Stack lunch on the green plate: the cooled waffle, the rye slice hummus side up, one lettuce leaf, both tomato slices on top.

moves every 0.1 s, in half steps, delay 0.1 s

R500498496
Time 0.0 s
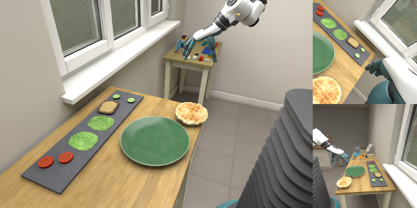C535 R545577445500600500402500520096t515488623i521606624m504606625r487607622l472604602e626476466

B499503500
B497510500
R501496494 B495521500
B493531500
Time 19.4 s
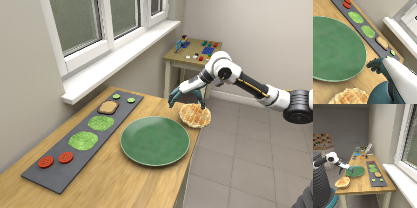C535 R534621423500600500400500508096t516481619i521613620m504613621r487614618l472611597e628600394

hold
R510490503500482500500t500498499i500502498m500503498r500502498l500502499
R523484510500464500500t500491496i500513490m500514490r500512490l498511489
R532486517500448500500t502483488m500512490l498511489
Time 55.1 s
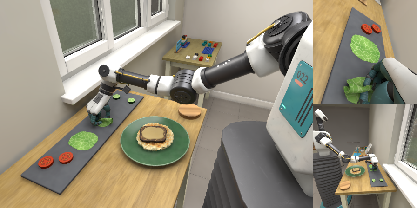C535 R443643419500600500434500425000t518534604i520553605m506543569r490540562l479540556e527587404

Ri500499501m500500497r500500497l500500498
R502498498t499500501l500500498
Ri500500501m500501499r500501499l500501499
Rt500499501m500501501
Ri500500502m500500503r500501502l500500502
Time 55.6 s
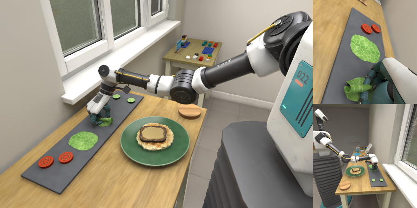C535 R443643419500600500434500425000t518534605i520552606m506544567r490541559l479541554e527587404

R502496498m500500504r500500503
R504482498l501499503
R504466498m500500503r500499502
R504442498500494500500r500500502
R508424495500488500500m500500502l500499501
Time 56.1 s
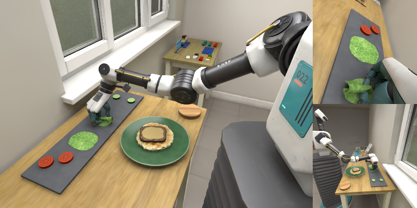C535 R443639419501600500435500424000t518533606i520552608m506544571r491540563l479540557e528587405

R521410488500484500500
R541408481500482500500
R566424472500480500500m500500501r499500501l500500501
R585446465498478500500
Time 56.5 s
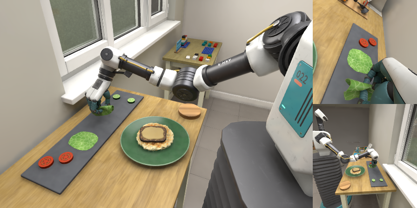C535 R448621416500600501444500417000t518533606i520552608m506544572r491541564l479539558e534588411

R597472460498478500500
R601488458498478498500
R604496453498478498500
R602498453498478498500
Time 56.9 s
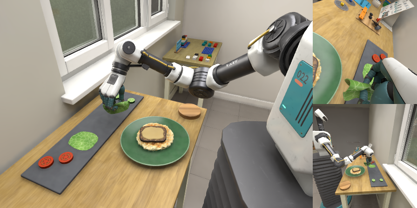C535 R468616408500600501457500410000t518533606i520552608m506544573r490541565l479539559e553590422

R603500455500478498500
R601504456498480498500
R593516458498480498500
R577526465498482500500
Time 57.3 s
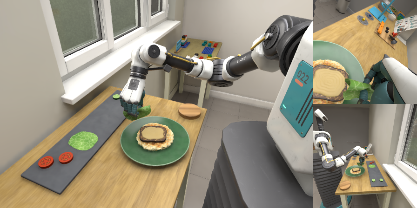C535 R488617400500600501471501404000t518533606i520552608m506544573r490541565l479539559e571581434

R552538476498486500500
R531544485498492498500
R511544491498496498500
R502534496500498500500
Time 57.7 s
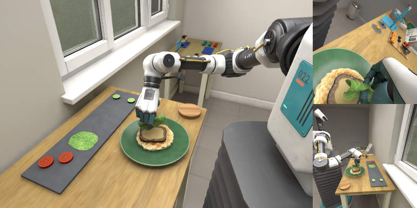C535 R499626396500600500480500402000t518533606i520552608m506544573r490541565l479539559e578582434

R500518496
hold
hold
hold
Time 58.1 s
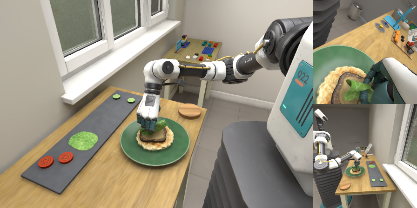C535 R499629395500600500480500402000t518533606i520552608m506544573r490541565l479539559e578584432

hold
hold
R496498498
hold
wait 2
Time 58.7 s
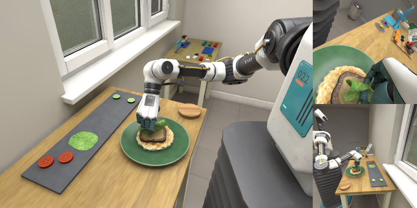C535 R498629396500600500480500402000t518533606i520552608m506544573r490541565l479539559e578585432

R500500498
R500502498t499498500i499504500
R500506498t499494501i498512500m500500501r500500501l500500501
R500508496t499491501i498516500
R500514496t500493502i498513500m500500501
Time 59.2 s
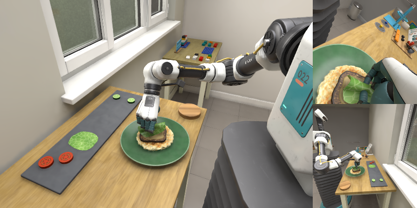C535 R498631396500600500480500402010t517528607i518562608m506544573r490541565l478539559e578586431

R500516498t500496500m500500501
R500514498
R500510498i500501500
hold
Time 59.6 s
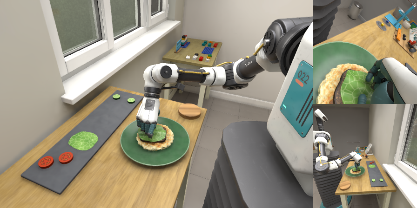C535 R498634396500600500480500402017t517524607i517569608m506544574r490541565l478539560e578589429

hold
hold
R500478498t498489503i498511503
R496456496t497487506i498513506
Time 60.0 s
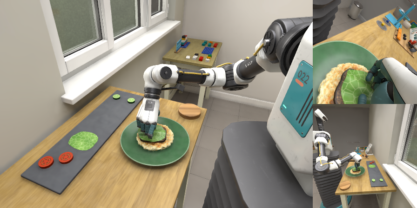C535 R498633395500600500480500402020t517523607i517571609m506544574r490541565l478539560e578588429

R475440490500506500500i498511505
R452438482500510500500t499495503
R423452472500514500500i500501500
R403470466500516500500
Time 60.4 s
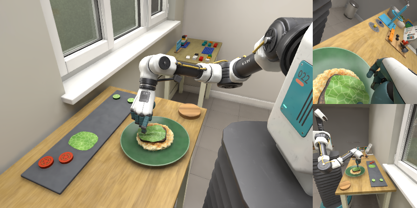C535 R490622393500600500474500403036t515511612i515582614m506544574r490541565l478539560e569591426

R386484457500518500500
R380492456502520500500
R378496454502520500500
R378498456502518500500
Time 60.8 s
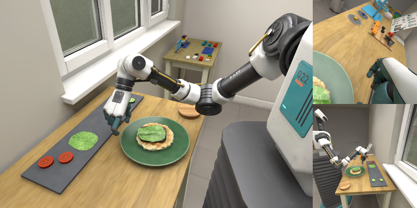C535 R465620384500600499461500408037t515511613i515582613m506544574r490541565l478539560e544602399

R380498456502518500500
R380498458502520502500
R388500459502518502500
R395504463502518502500
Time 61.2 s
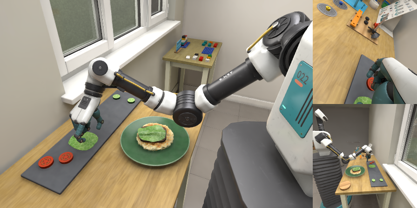C535 R440620375501600499450500413037t515511613i515582613m506544574r490541565l478539560e523594381

R409512467502516504500
R424520474502512504500
R451530484502508502500
R475536492
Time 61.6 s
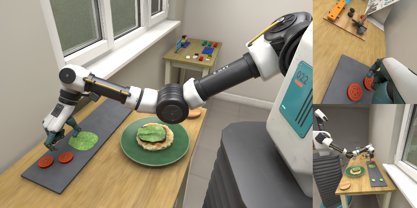C535 R424624370501600500443501418037t515511613i515582613m506544574r490541566l478539560e512583374

R492530499
hold
hold
hold
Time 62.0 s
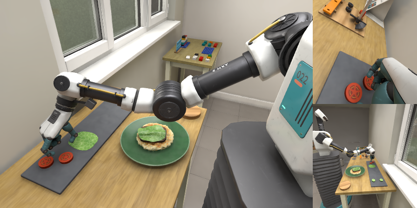C535 R423628370501600500442500418037t515511613i515582613m506544574r490541565l478539560e511582374

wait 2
R504498498
hold
R504496498
hold
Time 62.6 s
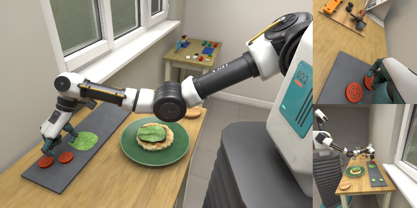C535 R423628370501600500442500418037t515511613i515582613m506544574r490541565l478539560e512582374

hold
R502514498500500502500
R500532498498500502500
R502546498
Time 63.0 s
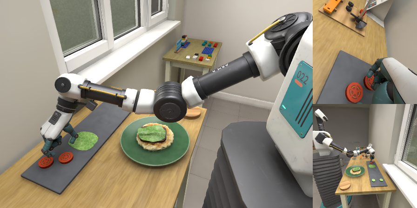C535 R423632370500600500442500418037t515511613i515582613m506544574r490541565l478539560e512582374

R500544500498500502500
R502538498
R502528498
R504512498
